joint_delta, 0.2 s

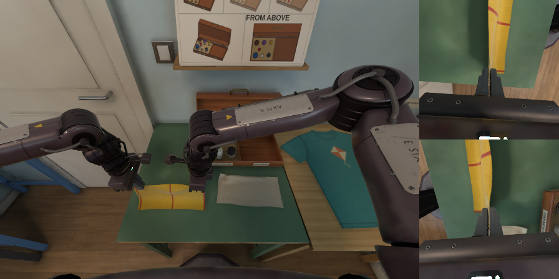R joints 101 11 -107 107 -65 5 96, 382 50 911, 0 13 -99, 100 -1 0, 2. L joints 106 68 -115 123 -72 4 54, 384 246 911, -1 -14 -99, -100 1 1, 2. Torso joints 725. Base. Head 0 48. Camera 135 2 1434, 67 0 -75, 0 -100 0

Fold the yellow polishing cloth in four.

R477490475433520498444503 L463455494428537493472502 B500500500
